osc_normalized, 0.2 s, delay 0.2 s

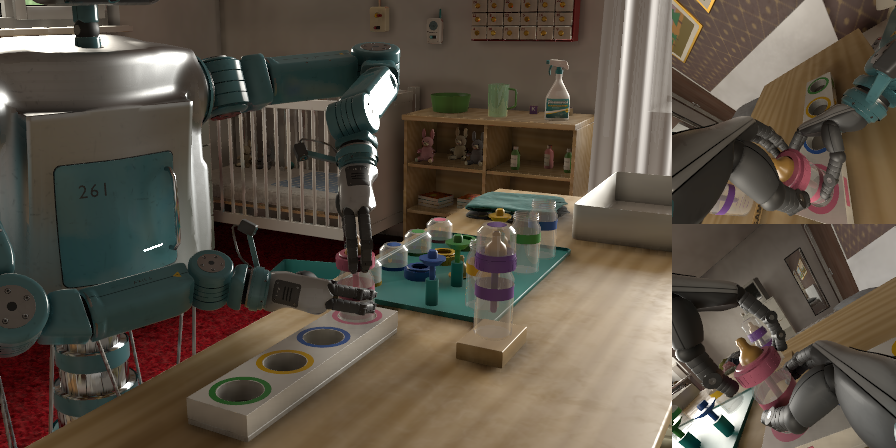R 420 235 874, 6 96 -26, 100 -7 -1, 48, tips 15 15 124, 21 78 125, 4 79 125. L 420 234 932, 0 0 -100, -81 59 0, 61, tips 16 -8 125, 21 -84 125, 4 -84 125. Base. Camera 1260 -578 1291, -71 66 -25, 68 73 -1

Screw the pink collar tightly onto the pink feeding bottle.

[0.000, 0.000, 0.000, 0.000, 0.000, 0.000, 0.32, 0.000, 0.000, 0.000, 0.000, 0.000, 0.000, 0.000, 0.000, 0.000, 0.000, 0.000, 0.000, 0.000, 0.000, 0.000, 0.17, -0.006, -0.009, 0.000, 0.000, 0.025, -0.003, 0.000, -0.001, 0.001, 0.000, 0.000, 0.000]
